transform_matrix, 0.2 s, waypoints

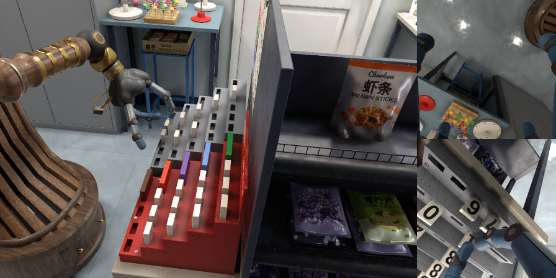R 669 18 81, 59 11 -80, -19 98 -1, 195, tips 0 -142 158, -10 0 161, 0 140 160, -45 0 179. L 426 614 403, 0 0 -100, 0 -100 0, 195, tips 0 110 179, 110 0 179, 0 -110 179, -110 0 179. Camera 1040 -727 665, -21 75 -62, 96 29 4
right matrix: -0.782 -0.191 0.593 0.669 -0.158 0.982 0.107 0.018 -0.602 -0.010 -0.798 0.081; gripper: 0.195; thumb: 0.000 -0.142 0.158; index: -0.010 0.000 0.161; middle: 0.000 0.140 0.160; ring: -0.045 0.000 0.179
left matrix: 1.000 0.000 -0.002 0.426 0.000 -1.000 0.000 0.614 -0.002 0.000 -1.000 0.403; gripper: 0.195; thumb: 0.000 0.110 0.179; index: 0.110 0.000 0.179; middle: 0.000 -0.110 0.179; ring: -0.110 0.000 0.179

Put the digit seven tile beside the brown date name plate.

right matrix: -0.783 -0.190 0.592 0.670 -0.151 0.982 0.116 0.030 -0.603 0.002 -0.798 0.055; index: -0.011 0.000 0.161; middle: 0.000 0.140 0.161
left matrix: 1.000 0.000 -0.001 0.426 0.000 -1.000 0.000 0.615 -0.001 0.000 -1.000 0.403
